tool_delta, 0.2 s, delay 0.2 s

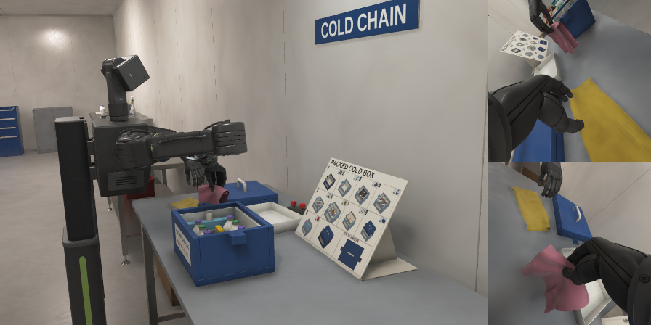R -131 401 1652, 0 100 0, 34 0 94, 0, tips 13 36 103, 17 49 105, 4 48 105, -10 43 102, -23 45 92. L -245 451 1964, 0 100 0, -56 0 83, 46, tips 12 -10 104, 18 -68 105, 3 -69 106, -11 -68 102, -23 -71 91. Base. Camera 563, -1 18 98, 100 4 0

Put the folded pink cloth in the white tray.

R467491501500500537500t502509497i500492497m500497499r500500500l500500500 L500500500500500500499t500500500i500501500m500500500r500500500l500500500 B500500500
